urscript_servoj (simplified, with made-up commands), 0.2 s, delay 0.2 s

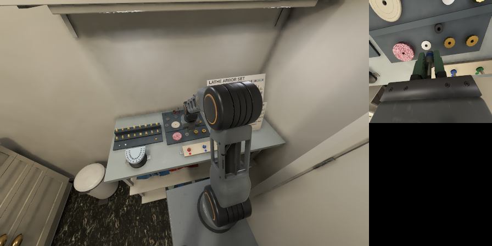R joints 0 19 118 0 37 1, 472 3 78, 11 0 -99, -1 -100 0, 17. Torso joints 488. Base. Camera 16 147 664, 65 -16 -75, -24 -97 0
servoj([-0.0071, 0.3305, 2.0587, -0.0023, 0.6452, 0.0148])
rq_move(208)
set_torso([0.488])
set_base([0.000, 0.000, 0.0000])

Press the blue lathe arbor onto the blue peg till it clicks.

servoj([0.1400, 0.1373, 2.3449, 0.0211, 0.5578, -0.1501])
rq_move(254)
set_base([0.000, 0.000, 0.0003])
